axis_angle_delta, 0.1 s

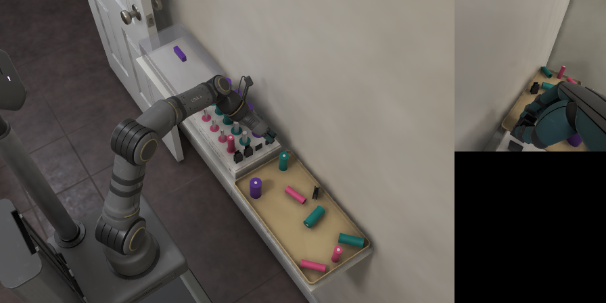R 557 39 110, 50 -4 -87, -3 -100 3, 9, tips 13 28 104, 17 49 106, 4 50 105. Base. Camera 12 -651 1347, 28 48 -83, 83 -56 -4

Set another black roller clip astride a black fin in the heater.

position: 0.1 0.2 -0.4; rotation: 0.01 1.00 0.00 4.0; gripper: 0.0; thumb: 0.1 1.4 -0.5; index: -0.1 -1.0 -0.4; middle: 0.0 -0.4 -0.2
base: 0.0 0.0 0.0
